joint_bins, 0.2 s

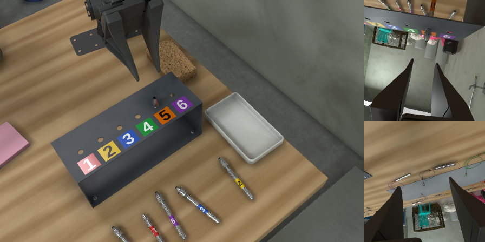R joints 0 -21 123 50 88 0, 311 -292 122, 47 4 -88, -3 100 3, 75. L joints 8 -41 141 20 98 6, 348 281 163, 87 3 -49, -4 100 -1, 34. Camera 739 170 601, -52 22 -83, 44 90 -3

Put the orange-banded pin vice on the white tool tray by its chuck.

128 128 128 128 128 128 255 134 103 158 98 135 127 115
